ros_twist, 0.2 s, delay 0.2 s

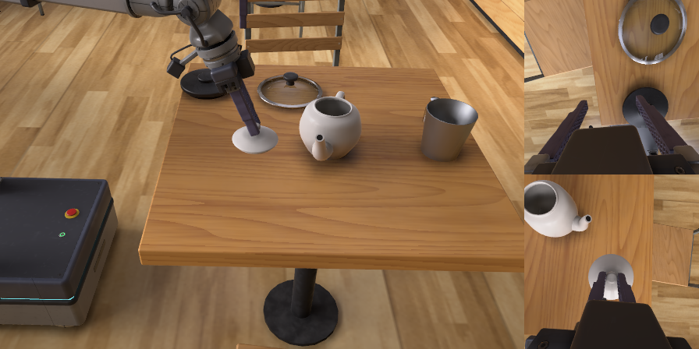R 833 -378 183, 37 -1 -93, -3 -100 0, 19. L 793 170 166, 0 0 -100, 0 -100 0, 80. Camera 845 -1086 658, 1 77 -64, 100 1 2

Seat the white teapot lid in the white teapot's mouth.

right_twist: {linear: {x: 0.154, y: 0.156, z: -0.001}, angular: {x: 0.00, y: 0.00, z: 0.00}}
right_gripper: {position: 0.011}
left_twist: {linear: {x: 0.000, y: 0.000, z: 0.000}, angular: {x: 0.00, y: 0.00, z: 0.00}}
left_gripper: {position: 0.080}
